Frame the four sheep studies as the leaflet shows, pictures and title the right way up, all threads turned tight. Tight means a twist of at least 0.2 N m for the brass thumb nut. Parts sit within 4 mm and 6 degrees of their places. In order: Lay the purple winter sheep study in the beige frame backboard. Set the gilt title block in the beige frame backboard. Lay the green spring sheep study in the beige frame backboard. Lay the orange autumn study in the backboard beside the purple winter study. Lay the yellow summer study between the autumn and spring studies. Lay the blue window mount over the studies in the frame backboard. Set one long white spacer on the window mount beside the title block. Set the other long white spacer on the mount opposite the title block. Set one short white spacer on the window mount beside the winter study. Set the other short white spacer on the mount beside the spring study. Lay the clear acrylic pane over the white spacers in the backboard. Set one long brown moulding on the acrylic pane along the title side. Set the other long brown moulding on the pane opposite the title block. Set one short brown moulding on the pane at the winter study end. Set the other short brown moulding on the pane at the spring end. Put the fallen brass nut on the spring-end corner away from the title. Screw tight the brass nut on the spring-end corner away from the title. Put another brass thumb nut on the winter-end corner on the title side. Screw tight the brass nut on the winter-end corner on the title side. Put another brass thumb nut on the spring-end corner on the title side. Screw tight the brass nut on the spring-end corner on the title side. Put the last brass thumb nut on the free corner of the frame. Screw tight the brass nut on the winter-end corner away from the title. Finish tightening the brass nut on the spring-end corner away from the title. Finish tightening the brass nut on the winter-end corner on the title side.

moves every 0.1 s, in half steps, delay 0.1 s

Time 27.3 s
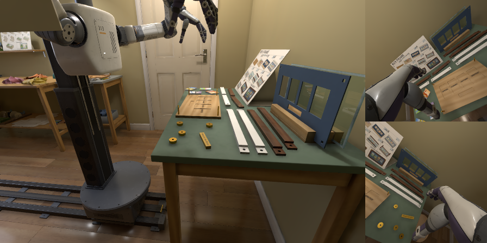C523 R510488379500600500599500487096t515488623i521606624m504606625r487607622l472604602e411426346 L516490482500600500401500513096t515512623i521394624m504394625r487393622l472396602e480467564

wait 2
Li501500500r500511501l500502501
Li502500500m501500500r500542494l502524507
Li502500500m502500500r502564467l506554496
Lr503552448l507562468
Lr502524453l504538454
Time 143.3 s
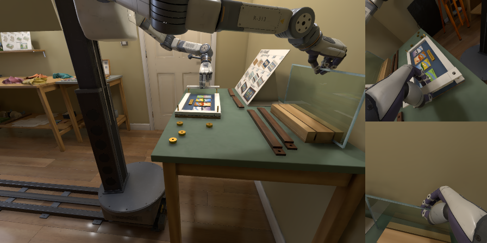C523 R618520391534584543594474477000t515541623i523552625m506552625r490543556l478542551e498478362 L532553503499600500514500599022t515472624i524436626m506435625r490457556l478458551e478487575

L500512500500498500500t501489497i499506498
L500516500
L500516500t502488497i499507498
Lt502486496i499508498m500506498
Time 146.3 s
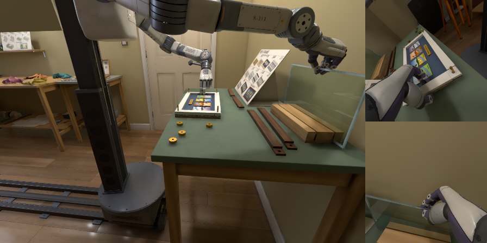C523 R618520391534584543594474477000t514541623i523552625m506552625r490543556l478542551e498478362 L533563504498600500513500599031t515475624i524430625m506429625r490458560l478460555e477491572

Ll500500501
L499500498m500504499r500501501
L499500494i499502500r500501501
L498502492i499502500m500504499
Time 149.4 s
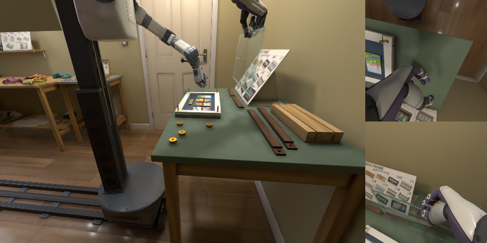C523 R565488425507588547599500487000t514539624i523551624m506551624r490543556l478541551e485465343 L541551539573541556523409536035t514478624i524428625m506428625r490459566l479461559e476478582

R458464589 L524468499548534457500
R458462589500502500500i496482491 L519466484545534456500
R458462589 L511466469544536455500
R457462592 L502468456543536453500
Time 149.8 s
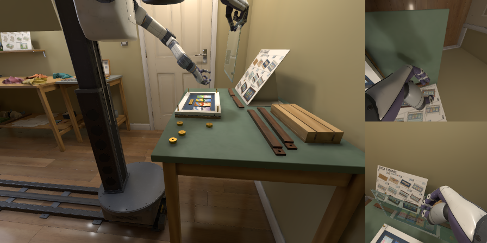C523 R557480444508588547599499485000t514540624i523551624m506551624r490543556l478541551e496466353 L547543539591497541497400499035t514478624i524428625m506428625r490459566l479461559e477480580

R458464589501502502500 L496468444541538454500
R458462589 L484472430537540454500e517522467
R456464590500502500500 L472476420534540453500e519522463
R455470586 L462482414531540455500
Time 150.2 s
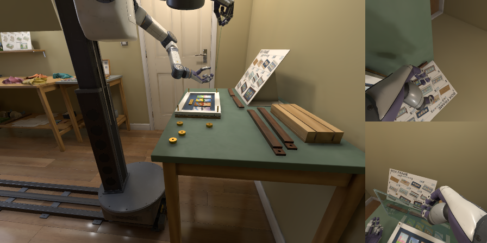C523 R548472464508588548599500484000t515540624i522552625m506550624r490543556l478541551e508464369 L546535526590457509460411476035t514478624i524428625m506428625r490459566l479461559e479485575

R451480579500502500500e536480583 L453488414527540457500e501534468
R446500562 L445492416523540461500e491538473
R442520544 L441498420519538463500e484538477
R449530524 L441500420518536466500e487536475
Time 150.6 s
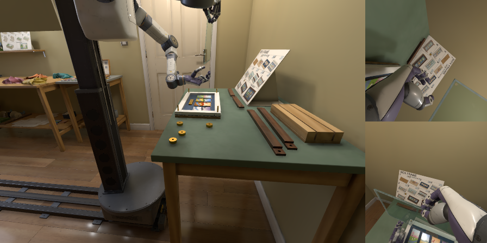C523 R537469481509588547598499483000t515540624i522552625m506550624r490543556l478541551e516461386 L536531507569433474428434477035t514478624i524428625m506428625r490459566l479461559e480492568

R463528510 L448500421516534469500e489532474
R479518504 L472502433511524478500e490526476
R492508502 L495500451506514486500e499518476
L504500473503506494500
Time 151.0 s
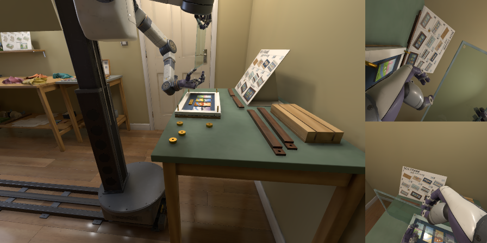C523 R529474484509588547598500483000t515540624i522552625m506550624r490543556l478541551e516464391 L525530490545424453412454490035t514478624i524428625m506428625r490459566l479461559e477499562

hold
hold
hold
L503486501500504504500
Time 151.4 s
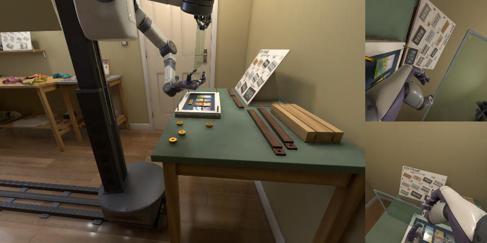C523 R529475485508588547599500483000t514540624i522552625m506550624r490543556l478541551e516465391 L525530486542424451410456491035t514478624i524428625m506428625r490459566l479461559e478500560

L505470502502506508500
L505464502502506508500
L504468500500504504500
L502470499499504503500
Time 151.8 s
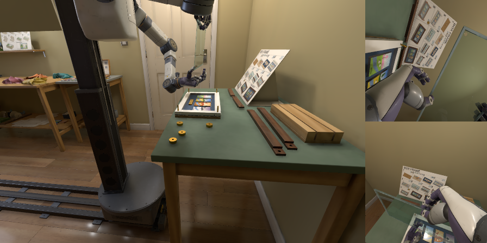C523 R529475485509588547599500483000t514540624i522552625m506550624r490543556l478541551e516464391 L526526486544426449412453494035t514478624i524428625m506428625r490459566l479461559e479496565

L502474499
L500484500500500500500
hold
hold
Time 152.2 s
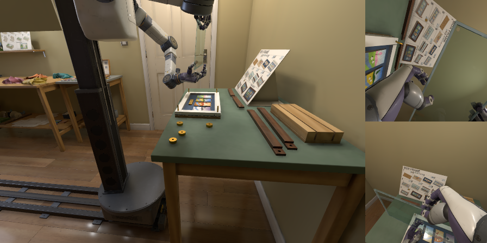C523 R529475484509588547599500483000t514540624i522552625m506550624r490543556l478541551e516464391 L527520486544426448413451495035t514478624i524428625m506428625r490459566l479461559e479493568

hold
Lt501495500i500505500m500504500
L500500500
Li500505500
Lt500497500i500505500m500504500
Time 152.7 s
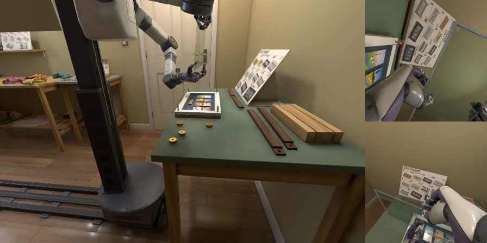C523 R529475484508588547599500483000t514540624i522552625m506550624r490543556l478541551e516464391 L527520486544426448413451495029t515475624i524432625m506431625r490459566l479461559e479493568

Lt500497500i500505500m500504500
Lt500497500i500505500m500504500
Rt504540477m498481487 Lt500497500i499506500m500504500
Lt500496500i500506500m500504500
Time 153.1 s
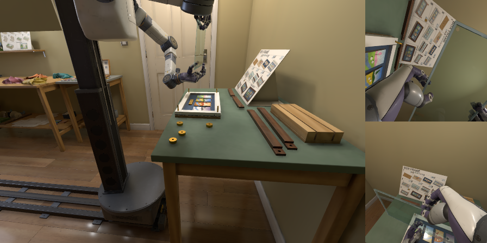C523 R529475485509588547599500483000t514540624i522552625m506550624r490543556l478541551e516464391 L527520486544426448413451495020t515472624i524437625m506435625r490459566l479461559e479493568

Li500506500m500504501
Lt500496500i500506499m500504500
Lt500496500i500506500m500505500
Lt500496500i500505500m500505500
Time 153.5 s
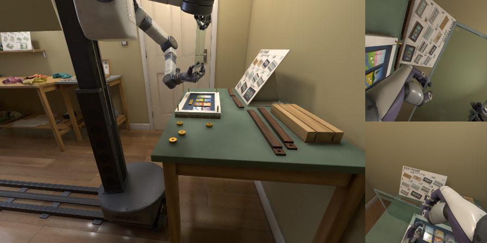C523 R529475485509588547599500483000t514540624i522552625m506551624r490543556l478541551e516464391 L527520486544426448413451495011t515468624i524445625m506440625r490459566l479461559e479493568

Lt499500500i500502500m500505500
Li499500499m500505500
Lt500497499i499502499m500501499
Lt502481494i497510497m500506496r500500499l500500499
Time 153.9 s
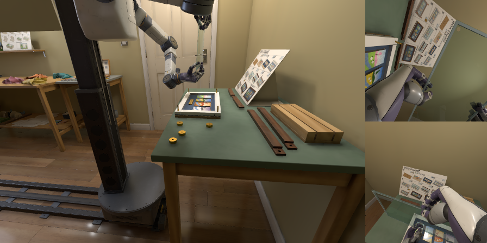C523 R529475485508588547599500483000t514540624i522552624m506551624r490543556l478541551e516464391 L527520486544426448413452495006t515468625i524448626m506446625r490459566l479461559e479493568

Lt504466485i496518493m499513492r500500497l500500497
Lt506457476i494523488m498518489l501500497
R503504496500502504500 L496506497501500506500r500500497
R510514488501504511500t507539477i497483491m498477486 L486514494503500514500t508459476i497520489m497519488r500500497l501499498
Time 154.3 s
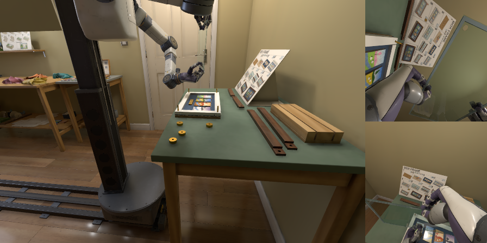C523 R529475485508588547599500483000t512540624i522551624m506553625r490543556l478541551e516465391 L527520486543426448413452496000t513463624i519452625m507448624r490459563l479461557e479493568

R517526480504504516500 L475522490506498524500i496519490l501499498e495500507
R523536475504506521500 L469526487508498532500r500500497l500500498
R527542470504506525500 L467528483508498537500i494518490l500500498
R526546473504506525500m498476484 L467528483507500539500m498520487r500499497l500500498
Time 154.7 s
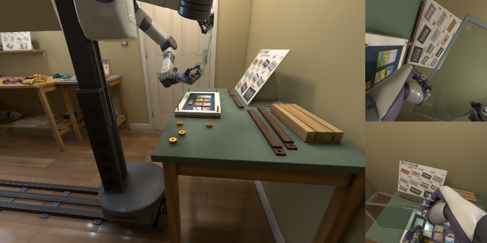C523 R532480481500587549597511480000t513540623i522551624m506553625r490543556l478541551e514468386 L523525484555436446421439493000t514462623i523452625m507448624r490460560l479460555e478493569

R526548473504506525500 L467526483507500539500
R526550473502506526500 L468522485509498538500t508460476i494517491r500499498l500499498
R526554471502506526500 L468520483509498538500e503496501
R524554472501506524500 L470520482506500537500
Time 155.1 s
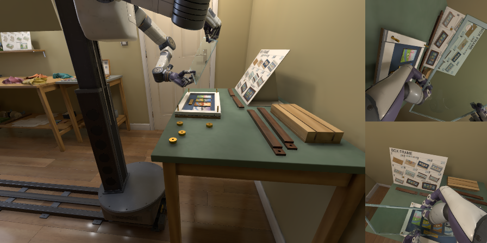C523 R537491475485585551593530477000t512541623i522551624m506553626r490543556l478541551e509475380 L516531481570457444441420489000t514463623i524453624m506448624r490459558l479460552e475493571

R522558473501506524500 L473518482506500537500i494517491r499499499l500499499
R522560473501506524500e485516483 L476518483509498538500
R520562474501506524500e486514487 L477516482509498538500
R520564474499504525500 L478516480508498537500
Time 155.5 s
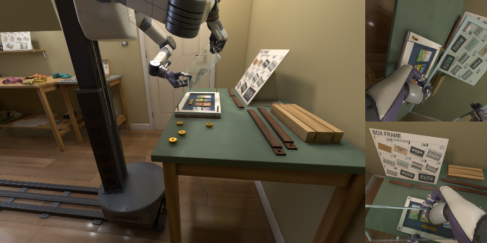C523 R542504470472580553584547474000t512541623i522551624m506554626r490543556l478541551e505479376 L511536477579480442465408484000t513462623i523452625m506448624r490458556l478459551e477492571

R518568473499504525500t508538478m498475483 L479516481508500537500
R516570474499504523500 L483516480509500538500
R514574475497504524500 L483516480507498539500
R513576477498504526500 L487516480507498539500
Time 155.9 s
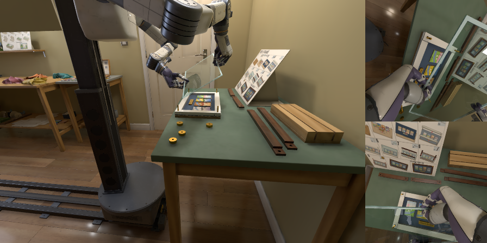C523 R545518464459573555573562472000t513541623i522552625m506554626r490543556l478541551e502483375 L506541473581506442491403478000t514462623i523452625m506448624r490458556l478459551e480492568

R510580477499504525500t508537478m498474481 L490520480509498538500
R510582477499502525500 L492520480509498538500
R508584476500500527500 L493522479509500538500t509460477m498521486r500499499
R507582478501500529500 L496522479508500537500
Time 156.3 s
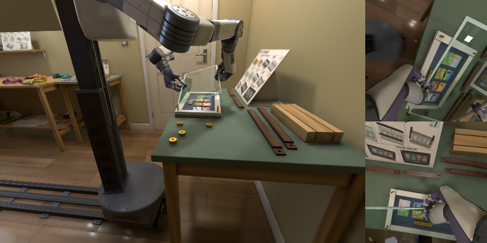C523 R547535459446563556558576471000t513542623i522553625m506554626r490543556l478541551e501488378 L504546469577531444518405473000t514462623i523452625m506448624r490458556l478459551e485490563

R504574482501500524500t508536479i496480489 L495524482507500530500
R500558487501500515500 L497526486504498521500
R500536491501500506500 L497522490504498512500
R499518494i495481490 L497512495503500505500
